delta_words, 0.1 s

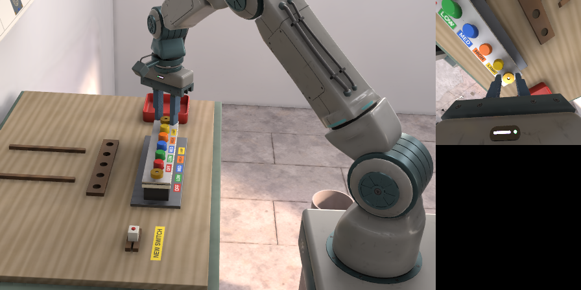R -78 701 1342, 0 100 0, -85 0 53, 30. Base. Camera 1661, 3 50 87, 100 -5 0

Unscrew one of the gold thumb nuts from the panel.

R down 1 near 1 cw 26 close 30 B500500500
